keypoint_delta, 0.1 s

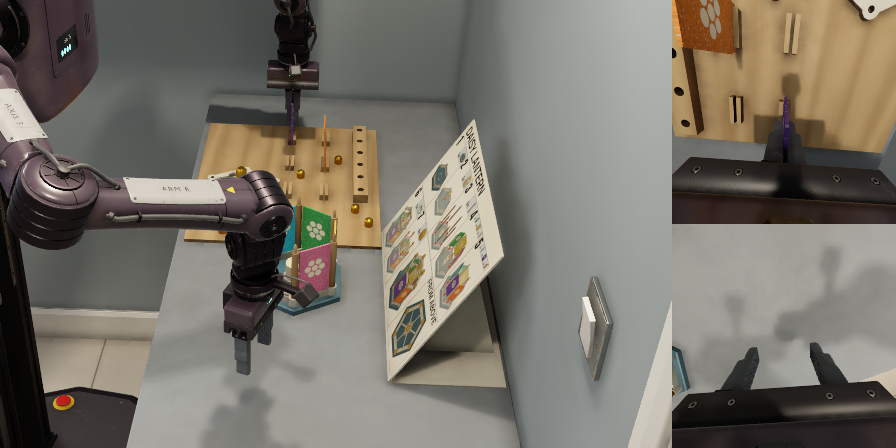R -80 1028 1148, -1 100 0, -37 0 -93, 64. L -50 1049 1953, 1 100 0, -100 1 1, 2. Base. Camera 1123, 2 57 82, 100 -4 0

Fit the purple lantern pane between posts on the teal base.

R500500500 L499496500505499500496499500 B500500500
